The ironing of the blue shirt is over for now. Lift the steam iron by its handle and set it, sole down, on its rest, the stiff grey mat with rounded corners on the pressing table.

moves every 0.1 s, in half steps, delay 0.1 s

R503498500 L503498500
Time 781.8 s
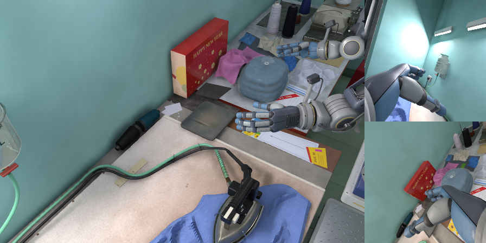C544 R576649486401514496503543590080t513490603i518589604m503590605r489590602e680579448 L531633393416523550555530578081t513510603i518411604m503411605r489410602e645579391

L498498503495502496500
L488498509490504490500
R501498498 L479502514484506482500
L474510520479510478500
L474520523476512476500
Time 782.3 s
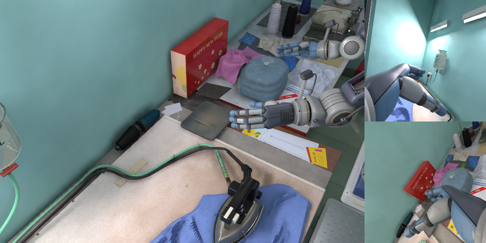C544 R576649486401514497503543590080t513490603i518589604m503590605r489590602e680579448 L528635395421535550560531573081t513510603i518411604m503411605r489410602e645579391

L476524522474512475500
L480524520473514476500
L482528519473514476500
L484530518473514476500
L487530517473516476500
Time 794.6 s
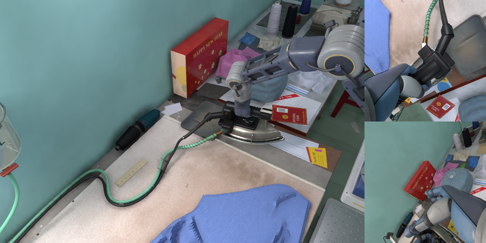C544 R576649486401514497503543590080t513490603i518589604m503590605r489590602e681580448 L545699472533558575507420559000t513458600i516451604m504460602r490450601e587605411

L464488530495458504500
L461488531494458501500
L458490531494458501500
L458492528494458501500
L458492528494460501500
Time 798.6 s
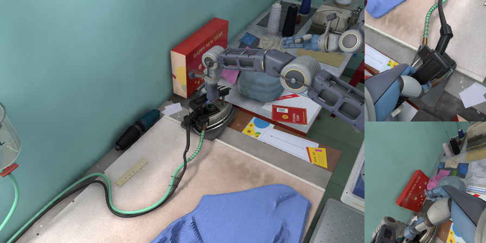C544 R583649501402514510515543589080t513490603i518589604m503590605r489590602e681580449 L507714502454575547452435559000t514458600i515451604m504461601r490451601e581648450

hold
R501496498
R502494497
hold
hold
hold
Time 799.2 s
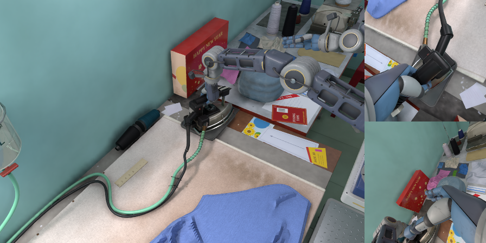C544 R583648500402514510515543589080t513490603i518589604m503590605r489590602e682580449 L507714502454576546452435559000t514458600i515452604m504461601r490451601e581648450

hold
L500506500503500502500t503483490i501513495m500502499
Lt501495498i501504499m500501500r500501500
Lt500501500i500499500m500498500r500498500
Lt500504500i499497500m500496500r500496500
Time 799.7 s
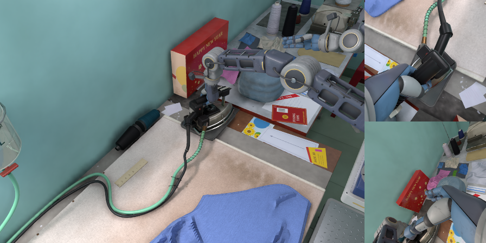C544 R583648500402514510515543589080t513490603i518589604m503590605r489590602e682580449 L507715502453575547453434558000t514459600i516451604m504461602r490452601e582648450

Lt499507501i499495500m500492501r500495500
L502498497t499526504i500481501m500477503r500484501
Lt498542503i501474501m500473504r500478502
Lt499536501i501481501m500479503r500483501
Lt500516500i502493500m500485501r500489500
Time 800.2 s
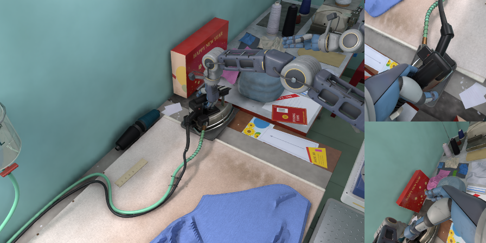C544 R583648500402514510515543589080t513490603i518589604m503590605r489590602e682580449 L507715502453575547453434558046t513490605i516428606m504436605r490433603e582647449

Lt500501500i501499500m500491500r499491499
L504496495t500498501i501499500m500493500r499489499
L513482487t500499500r499488499
L526466477t500502500i500497500m500497500r500488499
L535448469r500492500e526410480
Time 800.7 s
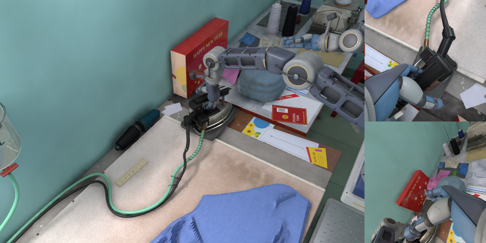C544 R583648500402514510515543589080t513490603i518589604m503590605r489590602e682580449 L508713500454575547452434558062t513498605i517424606m504423606r489421602e582644449

L538438464t500503500i500496500m500497500r500499501
L538434464r500502501
L540434465t500503500i500497500m500496500r500501500
L540434465
L537438468t500503500i500498500m500497500r500498500
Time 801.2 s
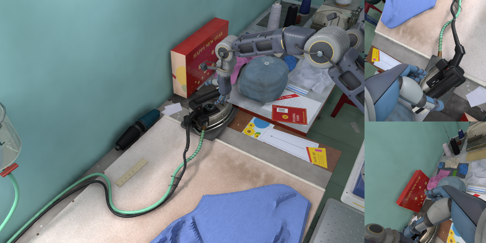C544 R583648500402514510515543589080t513490603i518589604m503590605r489590602e681579449 L518696491453575548453434558071t513503604i517418606m504419606r489418602e591620443

L530448475r500499500
L521464483t500501500
L512482491
hold
hold
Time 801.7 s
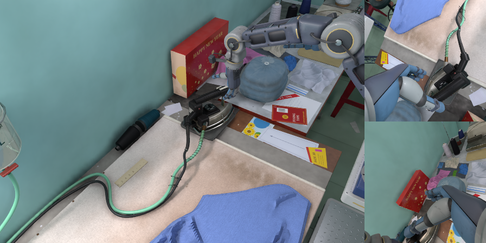C544 R583648500402514510515543589080t513490603i518589604m503590605r489590602e681579449 L524687486453575547453434558076t512505604i517417606m504417606r489417602e598609437

hold
hold
L501496498
hold
hold
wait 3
